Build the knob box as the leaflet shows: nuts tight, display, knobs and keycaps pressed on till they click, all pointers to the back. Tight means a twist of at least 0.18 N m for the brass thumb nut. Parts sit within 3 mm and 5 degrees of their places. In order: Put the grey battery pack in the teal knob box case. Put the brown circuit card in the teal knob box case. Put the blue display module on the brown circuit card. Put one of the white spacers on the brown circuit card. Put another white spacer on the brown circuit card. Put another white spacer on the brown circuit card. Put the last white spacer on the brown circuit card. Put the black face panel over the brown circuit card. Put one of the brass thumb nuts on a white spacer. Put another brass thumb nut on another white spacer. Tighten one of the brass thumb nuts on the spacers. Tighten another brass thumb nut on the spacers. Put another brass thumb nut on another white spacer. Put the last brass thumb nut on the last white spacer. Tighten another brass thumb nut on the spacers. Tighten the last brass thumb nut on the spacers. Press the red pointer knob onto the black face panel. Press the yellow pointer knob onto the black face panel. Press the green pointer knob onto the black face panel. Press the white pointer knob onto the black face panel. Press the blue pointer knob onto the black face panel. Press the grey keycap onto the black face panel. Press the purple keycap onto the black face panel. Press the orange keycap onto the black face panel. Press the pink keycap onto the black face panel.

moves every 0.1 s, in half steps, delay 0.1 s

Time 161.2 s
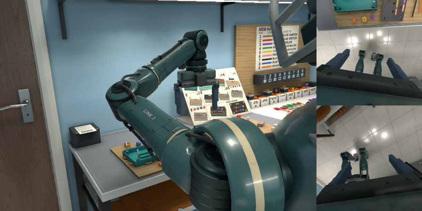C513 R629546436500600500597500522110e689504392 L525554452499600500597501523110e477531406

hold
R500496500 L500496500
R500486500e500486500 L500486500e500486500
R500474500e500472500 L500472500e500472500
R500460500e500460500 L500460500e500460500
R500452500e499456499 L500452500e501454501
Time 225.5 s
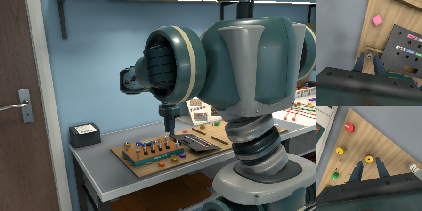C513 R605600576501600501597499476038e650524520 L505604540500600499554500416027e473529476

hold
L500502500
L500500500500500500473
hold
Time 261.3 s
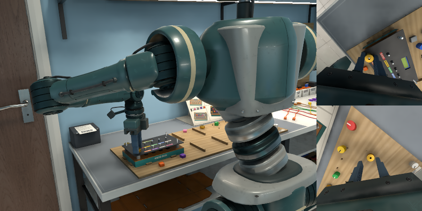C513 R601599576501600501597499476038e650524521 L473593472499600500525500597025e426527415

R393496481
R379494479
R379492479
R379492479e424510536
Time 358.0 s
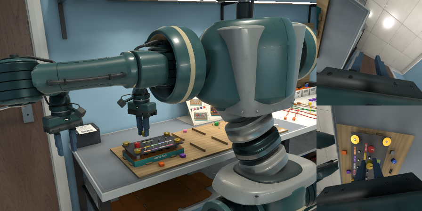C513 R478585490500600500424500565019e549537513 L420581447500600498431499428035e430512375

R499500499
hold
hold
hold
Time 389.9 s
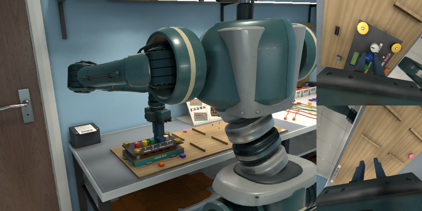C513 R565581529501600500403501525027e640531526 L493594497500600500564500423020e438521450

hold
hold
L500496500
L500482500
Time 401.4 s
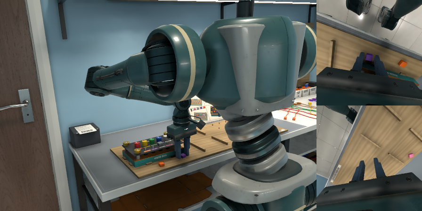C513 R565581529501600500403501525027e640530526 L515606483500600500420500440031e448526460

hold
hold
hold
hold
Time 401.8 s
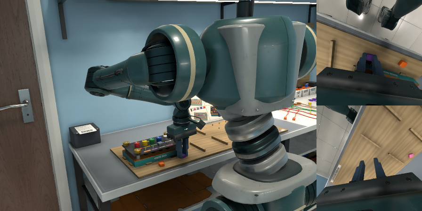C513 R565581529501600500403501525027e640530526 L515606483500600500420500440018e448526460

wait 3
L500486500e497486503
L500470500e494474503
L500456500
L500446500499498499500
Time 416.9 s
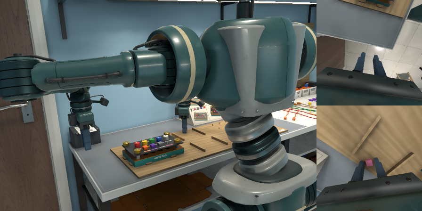C513 R524607555501600501486501401030e595539533 L433581455500600499547499412024e427512383

hold
hold
hold
hold
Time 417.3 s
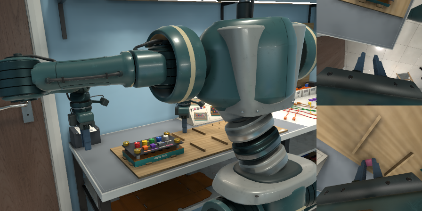C513 R524607555500600500486501401017e595539533 L433581455500600499547499412024e427512383

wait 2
R500486500
R500472497
R495466485500496500500
R488468465500490497500
R474464436499480499500
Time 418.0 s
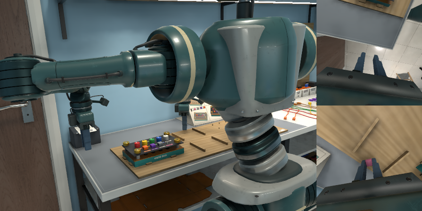C513 R524602554500600501487501401017e596537534 L433581455500600499547499412024e427512383

R466460410500472500500
R461460397500470500500
R461462394500470500500
R461466394499468499500
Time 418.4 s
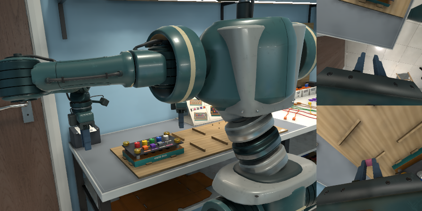C513 R518594538500600501504501400017e593535534 L433581455500600499547499412024e427512383

R461470394499468499500
R461478394500468500500
R461484391500468500500
R459490390499468501500
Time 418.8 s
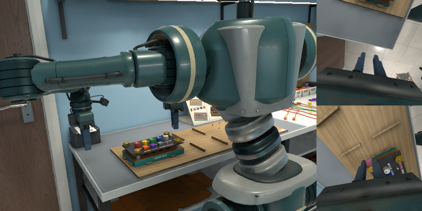C513 R509588516501600501527501404017e582534533 L433581455500600499547499412024e427512383

R461494400499470499500
R472502426499478499500
R484506455500488500500
R495508482499496501500 L500500500
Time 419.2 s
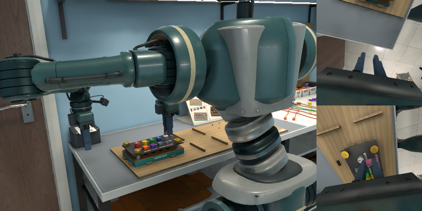C513 R502587495501600501546501411017e569535528 L433581455500600499547499412024e427512383

R498504493499498501500
hold
hold
hold
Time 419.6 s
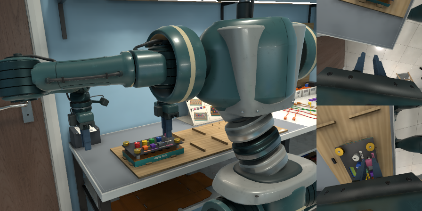C513 R501588493500600501548500412017e568535527 L433581455500600499547499412024e427512382

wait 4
R497516500
R496532502501500499500
R497530500
R499516499
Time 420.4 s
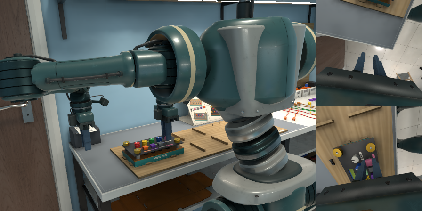C513 R501592493501600501548500412017e568537526 L433581455500600499547499412024e427512382

R500512500
R500510500
R500510500
R500510500
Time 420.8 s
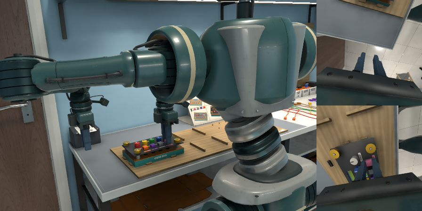C513 R500594493501600501548501412017e568538526 L433581455500600499547499412024e427512382

R500512500
R500516500
R500516500
hold
R500508500
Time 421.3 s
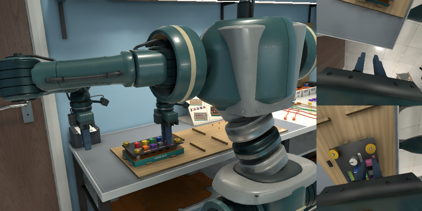C513 R500595493501600501548501412017e568538525 L433581455500600499547500412024e427512382

R500500500
hold
R500498500
hold
hold
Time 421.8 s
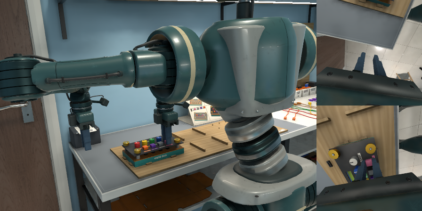C513 R500595493501600501548501412017e568538525 L433581455500600499547499412024e427512382

R500498500500500500515 L500500500500500500511
R500498500500500500507
hold
hold
R500492500 L500500500500500500521
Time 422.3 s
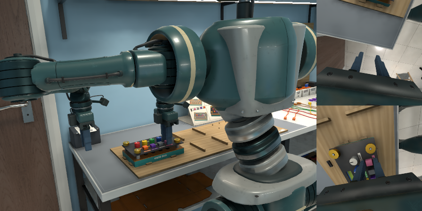C513 R500594493501600501548501412024e568538526 L433581455500600499547499412035e427512382

R500476500
R496462499500500500510 L500500500500500500534
R488456492
R475450480500498500539 L500500500500500500537
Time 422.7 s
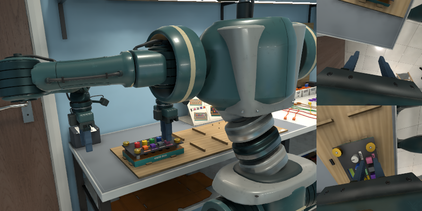C513 R500590493501600501548501412025e567536526 L433581455500600499547499412062e427512382

R457436467
R444424457500500500540 L500500500500500500530
R441420452500500500540
R448432459500500500540e443450467
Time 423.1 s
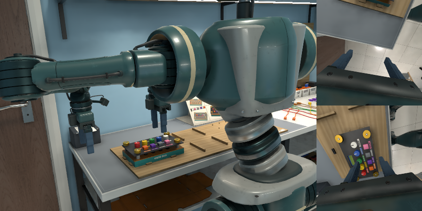C513 R492577486500600501548501413061e557529522 L433581455500600499547499412098e427512383

R460448466500500500540e455448472
R475466480e472458483
R488486492e491474495
Re497484500
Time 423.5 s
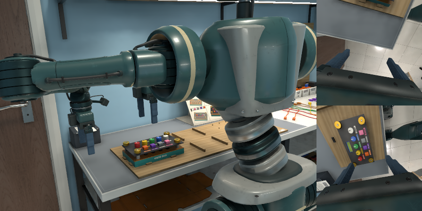C513 R483565479501600501549501413097e548520516 L433581455500600499547499412110e427512383

R500500500
R500500500
hold
hold
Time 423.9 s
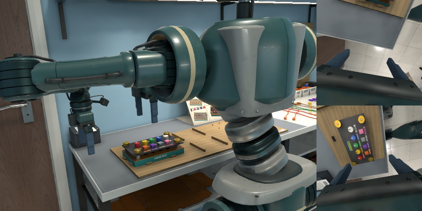C513 R483565479501600501548501413110e547517516 L433581455500600499547499412110e427512383

hold
hold
hold
hold
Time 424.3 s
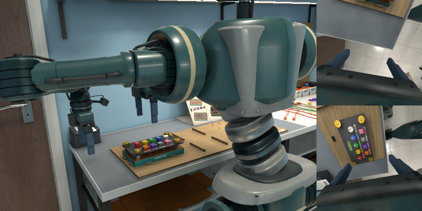C513 R483565479500600501549501413110e547518516 L433581455500600499547499412110e427512383

hold
hold
hold
hold
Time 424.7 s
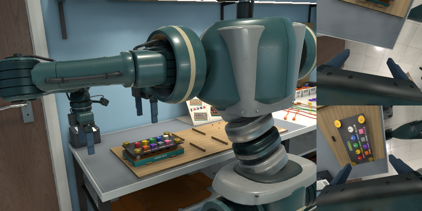C513 R483565479500600501549501413110e547518516 L433581455500600499547499412110e427512383

done
